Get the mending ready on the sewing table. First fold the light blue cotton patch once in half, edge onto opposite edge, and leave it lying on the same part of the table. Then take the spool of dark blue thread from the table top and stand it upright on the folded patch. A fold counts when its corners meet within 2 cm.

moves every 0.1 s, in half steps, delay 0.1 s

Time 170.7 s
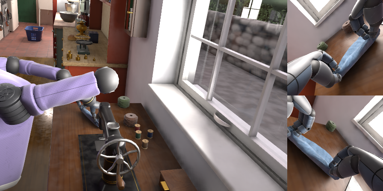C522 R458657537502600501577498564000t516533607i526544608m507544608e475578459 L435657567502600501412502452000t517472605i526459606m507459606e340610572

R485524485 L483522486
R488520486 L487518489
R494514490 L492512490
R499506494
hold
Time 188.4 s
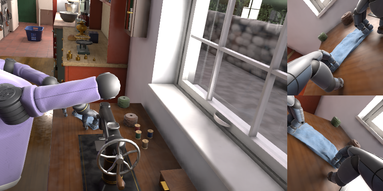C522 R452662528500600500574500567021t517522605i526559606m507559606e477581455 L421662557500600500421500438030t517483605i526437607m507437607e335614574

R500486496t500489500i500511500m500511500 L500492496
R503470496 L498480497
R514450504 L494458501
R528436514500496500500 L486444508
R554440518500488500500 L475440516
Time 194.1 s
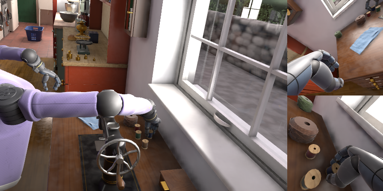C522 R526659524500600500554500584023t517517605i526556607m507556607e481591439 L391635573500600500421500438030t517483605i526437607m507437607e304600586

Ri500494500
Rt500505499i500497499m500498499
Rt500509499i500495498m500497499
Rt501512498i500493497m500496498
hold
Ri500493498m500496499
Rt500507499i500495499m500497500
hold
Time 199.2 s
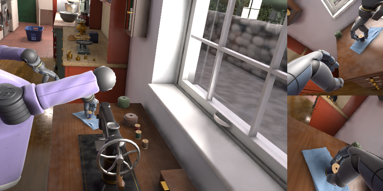C522 R446659557500600500530500595025t517516606i526557607m507557607e472580470 L391635573500600500421500438030t517483605i526437607m507437607e304600586

Rt500488500i500515500m500517500
Rt500494500m500512500
hold
Rt500501500
hold
R502494495
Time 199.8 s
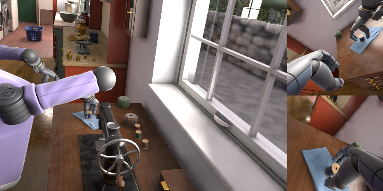C522 R446659557500600500530500595049t517508606i526572607m507572607e472580470 L391635573500600500421500438030t517483605i526437607m507437607e304600586

R500480496
R500464496
R502450495e490484510
R504440486500502500500
R508434473500506500500
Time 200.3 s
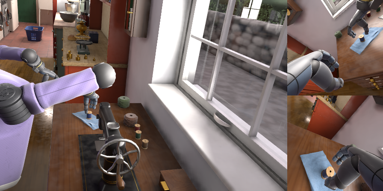C522 R446648556500600500531500595048t517508606i526572607m507572607e472575466 L391635573500600500421500438030t517483605i526437607m507437607e304600586

R511432457500510500500
R516434443500514500500
R516444443500514500500
R512460456500510500500
R509478475
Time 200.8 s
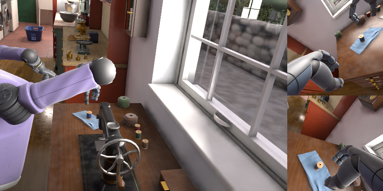C522 R449632544500600501541500591048t517508606i526572607m507572607e473567452 L391635573500600500421500438030t517483605i526437607m507437607e304600586

R505492488
hold
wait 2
R502502495500502500500
hold
hold
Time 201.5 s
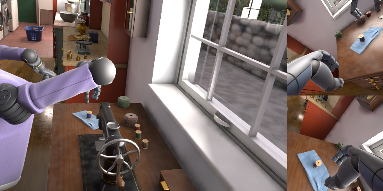C522 R450631543500600500542500591048t517508606i526572607m507572607e473567450 L391635573500600500421500438030t517483605i526437607m507437607e304600586

hold
hold
hold
hold
hold
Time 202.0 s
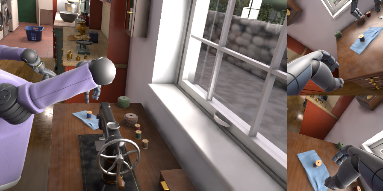C522 R450631543500600500542500591048t517508606i526572607m507572607e473567450 L391635573500600500421500438030t517483605i526437607m507437607e304600586

hold
hold
hold
hold
hold
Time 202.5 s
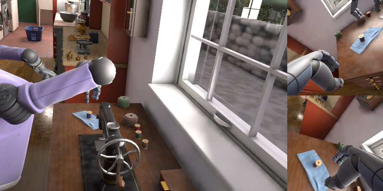C522 R450631543500600500542500591048t517508606i526572607m507572607e473567450 L391635573500600500421500438030t517483605i526437607m507437607e304600586

done
